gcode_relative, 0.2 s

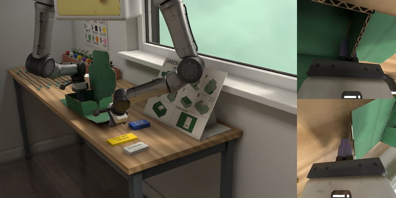R 74 7 797, 35 45 -82, 51 64 57, 0. L 322 315 804, -6 -6 -100, 63 78 -8, 3. Base. Camera -1323 -676 1421, 89 32 -31, 33 -94 -3

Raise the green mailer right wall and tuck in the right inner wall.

T1 G91 G1 X4.2 Y5.2 Z7.6 A1.5 B-1.3 C0.0 S0.2
T2 G91 G1 X-0.1 Y0.7 Z0.2 A0.2 B-0.7 C0.0 S0.5
